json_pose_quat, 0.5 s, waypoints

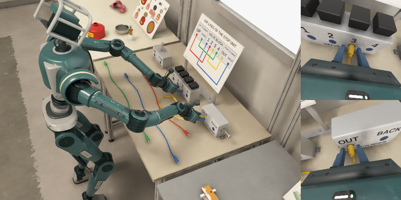R 663 -357 50, 79 2 -62, 1 -100 -1, 36. L 658 -96 50, 79 1 -61, 2 -100 0, 36. Base. Camera -78 -1340 1258, 30 68 -67, 92 -39 1
{"right": {"position": [0.663, -0.357, 0.050], "rotation": [0.008, -0.899, -0.004, -0.437], "gripper": 0.036}, "left": {"position": [0.658, -0.096, 0.050], "rotation": [0.005, -0.897, -0.006, -0.443], "gripper": 0.036}, "base": [0.000, 0.000, 0.000]}

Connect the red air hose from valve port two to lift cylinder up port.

{"right": {"position": [0.640, -0.358, 0.074], "rotation": [-0.024, -0.898, 0.054, -0.435], "gripper": 0.045}, "left": {"position": [0.612, -0.044, 0.094], "rotation": [0.038, -0.893, -0.076, -0.442], "gripper": 0.045}}
